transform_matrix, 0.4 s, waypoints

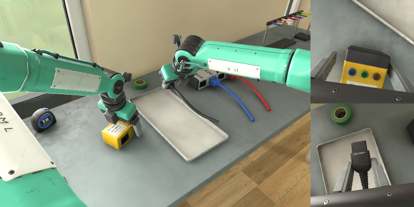R 796 206 947, 50 24 -83, 43 -90 0, 33. L 657 357 873, 23 -13 -96, -53 -85 -1, 95. Camera 71 246 1416, 79 2 -61, 1 -100 -2
right matrix: 0.750 0.430 0.503 0.796 0.357 -0.903 0.240 0.206 0.558 -0.001 -0.830 0.947; gripper: 0.033
left matrix: 0.818 -0.527 0.231 0.657 -0.511 -0.850 -0.129 0.357 0.264 -0.013 -0.964 0.873; gripper: 0.095

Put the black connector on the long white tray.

right matrix: 0.752 0.430 0.500 0.800 0.355 -0.903 0.243 0.208 0.556 -0.006 -0.831 0.908; gripper: 0.000
left matrix: 0.818 -0.527 0.231 0.646 -0.511 -0.850 -0.129 0.363 0.264 -0.013 -0.964 0.923
